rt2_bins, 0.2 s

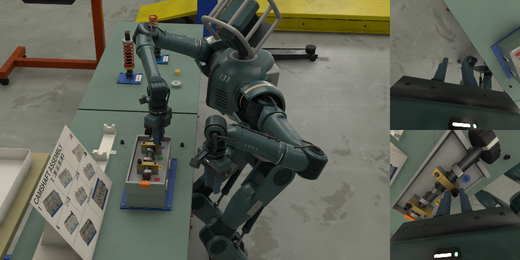R 365 45 158, 0 0 -100, -76 -64 0, 21. L 298 451 242, 0 0 -100, 30 -96 0, 33. Base. Camera 727 1570 1229, -26 -79 -55, -95 30 2

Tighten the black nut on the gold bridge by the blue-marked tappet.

0 128 128 128 128 128 212 206 128 128 128 128 128 128 179 128 128 128
